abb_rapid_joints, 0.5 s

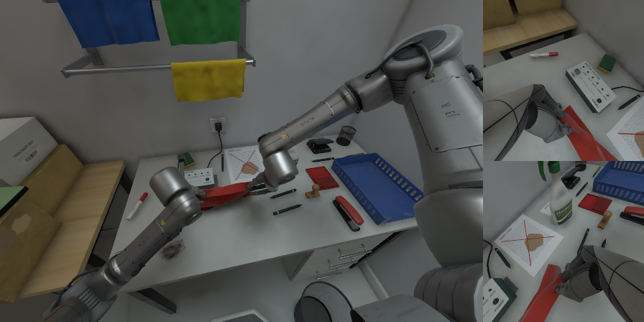R joints 99 53 -118 118 -124 46 11, 551 -139 873, 32 64 -70, 27 -76 -58, 0, tips 18 46 135, 25 55 136, 7 50 135, -11 52 132. L joints 27 20 -44 126 17 -111 150, 551 52 872, 33 -64 -70, -26 -77 59, 0, tips 17 -43 135, 26 -52 135, 7 -51 135, -11 -51 132. Torso joints 709. Base. Head -11 43. Camera 137 -17 1413, 71 -15 -68, -20 -98 0
T_ROB_R: MoveAbsJ [98.9,53.2,-118.1,117.5,-124.3,46.3,10.6], vmax, fine, tool0;
T_ROB_R: g_MoveTo 0.0;
T_ROB_R: Set_thumb [17.7,45.5,134.6];
T_ROB_R: Set_index [25.2,54.9,136.0];
T_ROB_R: Set_middle [7.3,50.4,134.7];
T_ROB_R: Set_ring [-11.2,51.8,131.6];
T_ROB_L: MoveAbsJ [27.5,19.9,-43.5,126.4,17.2,-111.5,150.2], vmax, fine, tool0;
T_ROB_L: g_MoveTo 0.0;
T_ROB_L: Set_thumb [17.3,-43.1,134.8];
T_ROB_L: Set_index [26.2,-51.6,134.9];
T_ROB_L: Set_middle [7.2,-50.6,134.8];
T_ROB_L: Set_ring [-11.2,-51.5,131.6];
Set_torso [708.8];
Set_base [0.0,0.0,0.0];
Set_head [-11.5,42.9];

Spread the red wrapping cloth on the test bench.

T_ROB_R: MoveAbsJ [95.1,51.3,-119.4,118.7,-124.3,45.5,12.3], vmax, fine, tool0;
T_ROB_R: Set_thumb [21.6,76.2,120.6];
T_ROB_R: Set_index [20.1,34.7,126.5];
T_ROB_R: Set_middle [5.8,42.9,130.3];
T_ROB_R: Set_ring [-11.3,52.7,131.6];
T_ROB_L: MoveAbsJ [22.6,19.8,-45.7,127.9,18.1,-112.6,151.7], vmax, fine, tool0;
T_ROB_L: Set_thumb [20.9,-74.9,120.3];
T_ROB_L: Set_index [19.9,-35.4,127.5];
T_ROB_L: Set_middle [5.7,-42.3,130.4];
T_ROB_L: Set_ring [-11.2,-51.8,131.6];
Set_base [0.1,0.0,0.0];
